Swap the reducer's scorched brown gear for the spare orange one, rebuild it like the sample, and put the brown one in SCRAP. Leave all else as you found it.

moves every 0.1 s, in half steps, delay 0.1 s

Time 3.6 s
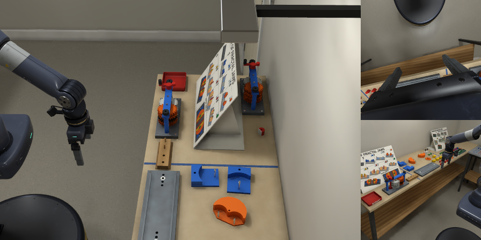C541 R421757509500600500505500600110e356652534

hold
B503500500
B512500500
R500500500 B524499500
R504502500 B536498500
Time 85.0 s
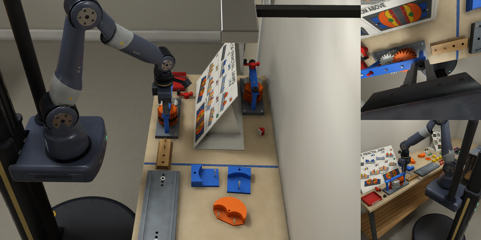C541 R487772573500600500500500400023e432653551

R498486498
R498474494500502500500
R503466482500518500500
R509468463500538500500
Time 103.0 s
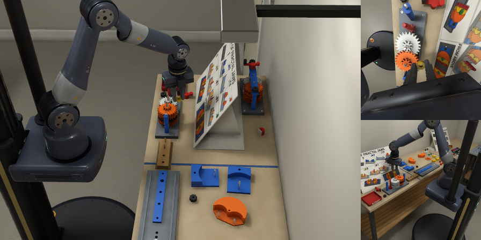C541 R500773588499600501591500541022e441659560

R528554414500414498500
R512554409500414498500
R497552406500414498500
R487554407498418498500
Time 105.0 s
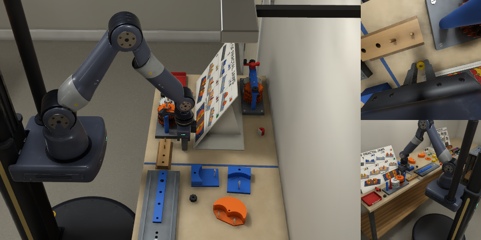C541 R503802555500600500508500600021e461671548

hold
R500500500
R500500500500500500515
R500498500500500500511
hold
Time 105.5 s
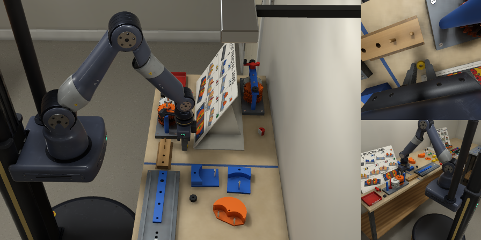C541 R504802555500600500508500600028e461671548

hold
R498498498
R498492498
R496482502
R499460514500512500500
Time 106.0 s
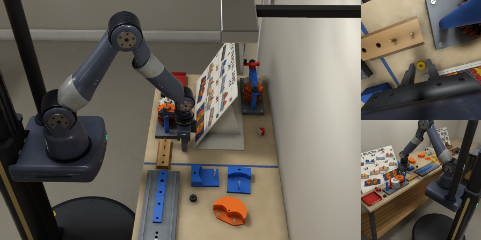C541 R503801555500600500508500600032e460670548

R504440528500526500516
R508434552500548500500
R509440570500568500500
R501446574500576500500
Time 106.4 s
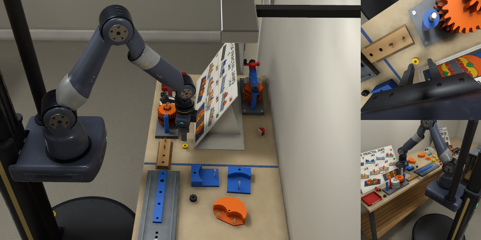C541 R505789564500600500534500594046e452664552

R489446571500578502500
R470446562502578502500
R456446555502580500500
R441446546500580500500
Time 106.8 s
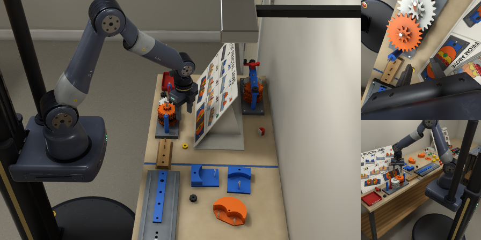C541 R501777578500600500580500560048e443659556

R433452539500576500500
R446480528502556500500
R463510517502536502500
R482518507500518502500
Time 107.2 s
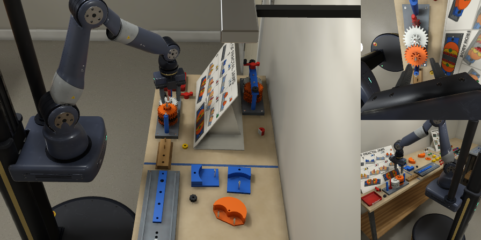C541 R490770586501600500598499519048e434655557

hold
hold
hold
R500518498500502500494
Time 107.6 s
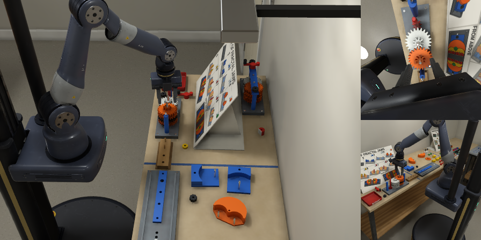C541 R488772587500600500599500511048e434655558

R498536500500504500500
R498536500
R498524500
R498512498
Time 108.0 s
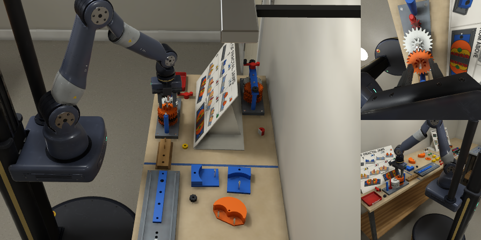C541 R488778587500600500600500509042e438657560

hold
hold
R500498498500500500482
hold
hold
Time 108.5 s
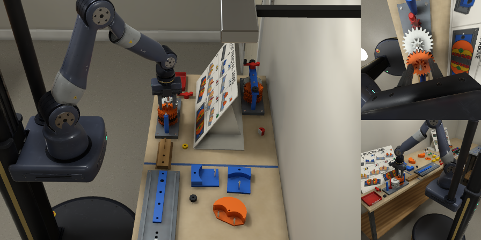C541 R488780587500600500600500509037e439658560

hold
hold
hold
R500482498
R500462498502500498490
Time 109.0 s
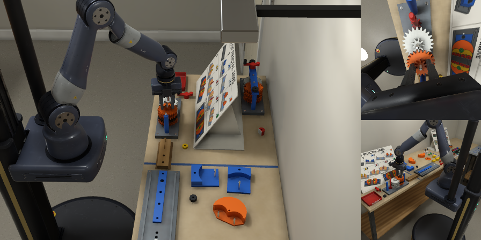C541 R488779587499600500600501509030e439658560

R500444498
R504438496500500500500
R515446485
R528466470500502500500
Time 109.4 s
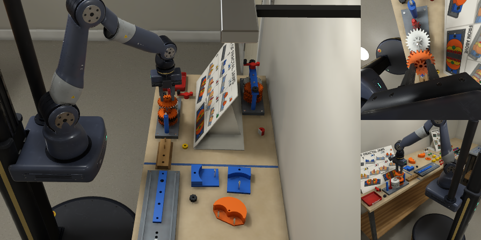C541 R489768587500600500600500509030e433655557

R551496448500504500500
R563526431500504500500
R563538423500504500500
R551540420500504498500
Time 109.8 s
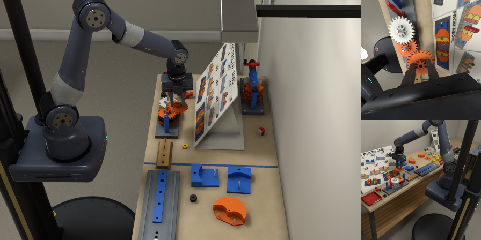C541 R500769575500600501600500506030e437656553

R536540411500504498500
R519540406498504500500
R503540404498504500500
R493544406500504498500
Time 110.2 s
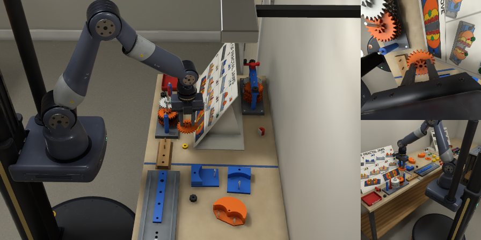C541 R506778556499600500600501503030e446660547

R490552420500504498500
R492558440
R493564462
R497564480
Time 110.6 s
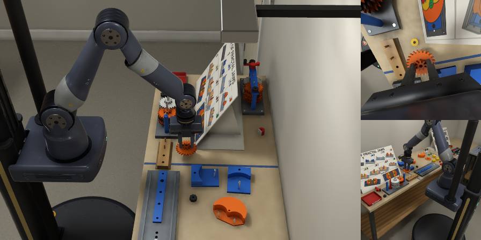C541 R505790541500600501600500501030e452663540

R497548492
R498530498
R498516500
R498510500
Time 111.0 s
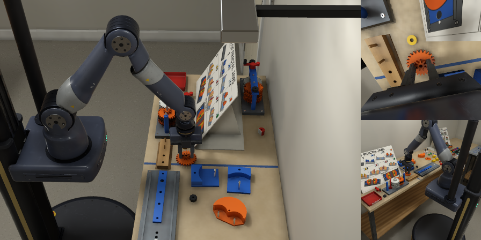C541 R504799539500600500600500501030e459669539

hold
hold
R498498500
hold
hold
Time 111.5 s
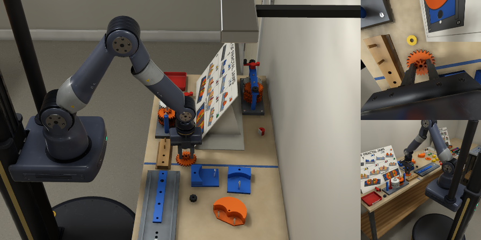C541 R504800539500600500600500501030e460669539

R500500498
R500500498500500500514
R500500498500500500512
hold
R498498500
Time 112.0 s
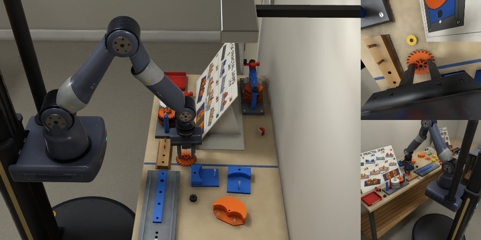C541 R504800539500600500600500501041e460669539

R498490500
R498474500
R494458504
R483444519
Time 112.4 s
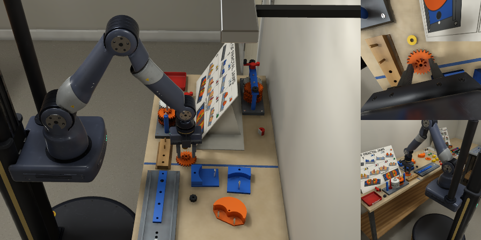C541 R504797539500600500600500501042e459668539

R467440540500498500506
R450452564500496500500
R441462580500496500500
R442466586500496500500
